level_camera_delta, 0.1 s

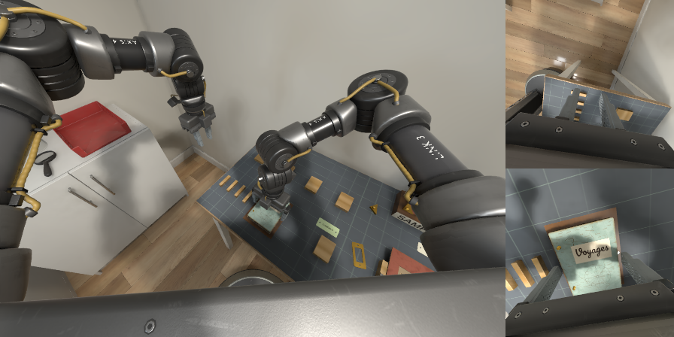R 60 574 267, 1 100 0, 80 -1 -60, 110. L -178 426 472, 0 100 0, 57 0 82, 36. Base. Camera 608, 0 79 62, 100 0 0

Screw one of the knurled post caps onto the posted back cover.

R501487501500499500500 L500500500 B500500500
